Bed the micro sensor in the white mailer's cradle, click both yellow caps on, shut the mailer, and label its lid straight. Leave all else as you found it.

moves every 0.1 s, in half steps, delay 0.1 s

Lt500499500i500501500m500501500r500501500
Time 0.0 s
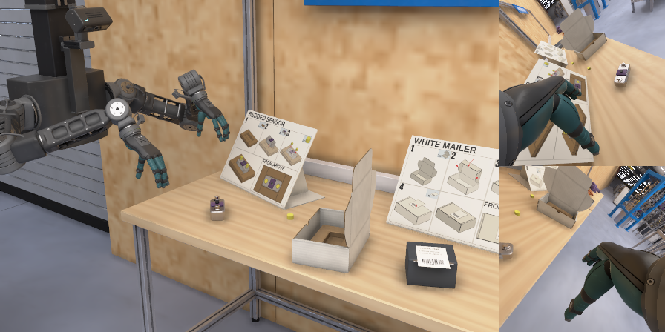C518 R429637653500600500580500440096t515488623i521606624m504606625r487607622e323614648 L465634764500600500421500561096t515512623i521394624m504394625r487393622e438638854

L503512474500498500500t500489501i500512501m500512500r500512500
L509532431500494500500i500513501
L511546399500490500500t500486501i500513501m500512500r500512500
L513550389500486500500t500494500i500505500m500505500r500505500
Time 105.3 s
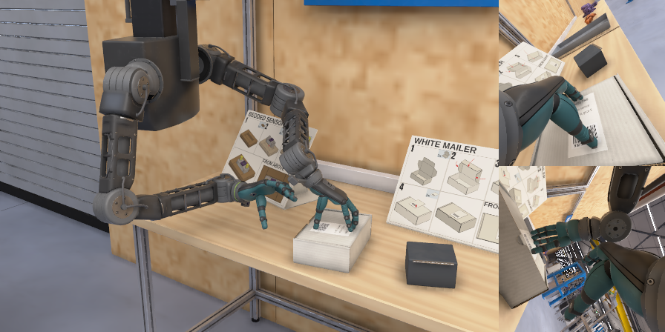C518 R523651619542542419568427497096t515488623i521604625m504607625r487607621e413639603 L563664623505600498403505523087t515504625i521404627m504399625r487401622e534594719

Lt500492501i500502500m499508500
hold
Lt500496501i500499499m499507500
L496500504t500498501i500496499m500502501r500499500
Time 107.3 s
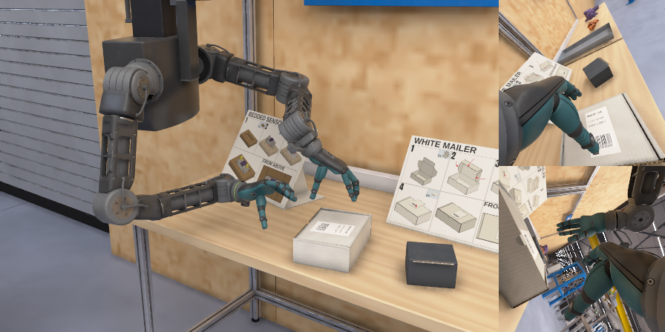C518 R523651619542542419568427497096t515488623i521604625m504607625r487607621e413639603 L562642624504600499403504523096t515511623i521396625m504395626r487395622e539584722

hold
hold
hold
hold
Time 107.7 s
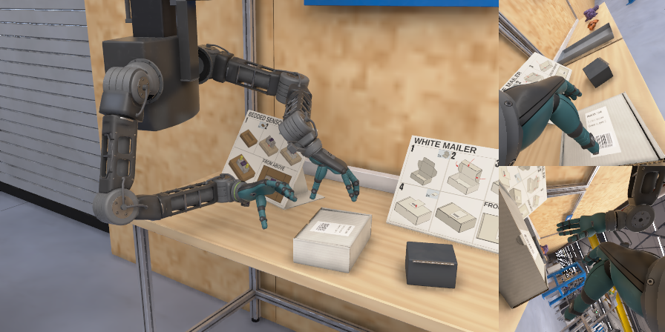C518 R523651619542542419568427497096t515488623i521604625m504607625r487607621e413639603 L562642624504600499403504523096t515511623i521396625m504395626r487395622e539584722

done
